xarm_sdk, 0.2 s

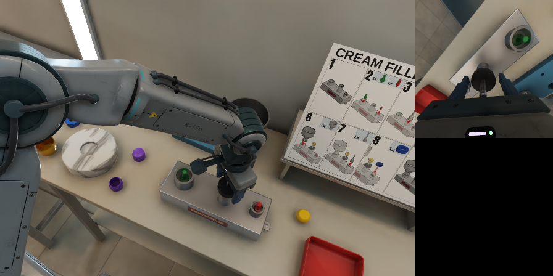R 535 -158 136, 0 0 -100, 53 85 0, 68. Camera 219 -242 765, 53 26 -81, 51 -86 6
arm.set_servo_cartesian([535.4, -158.0, 135.7, 179.9, -0.2, 147.9])
arm.set_gripper_position(526)

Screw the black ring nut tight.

arm.set_servo_cartesian([535.6, -157.4, 135.8, 179.8, -0.3, 175.9])
